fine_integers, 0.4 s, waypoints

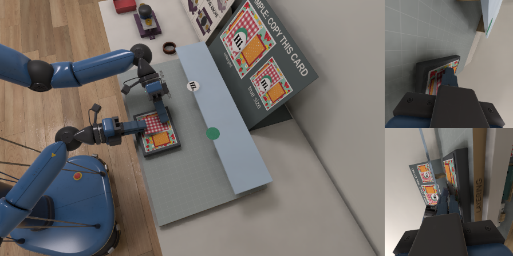R 536 -2 920, 98 0 -21, -21 0 -98, 8. L 613 4 917, 7 -85 -52, 5 -52 85, 0. Base. Camera 561 -385 1630, 17 41 -90, 95 -32 3
53610,-202,91999,-13671,13647,-10993,771,61284,400,91675,21155,923,505,0,0,0,0

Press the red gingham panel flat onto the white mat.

51705,-227,92029,-13715,13676,-10964,900,61325,422,91280,21260,950,524,0,11,-1,1
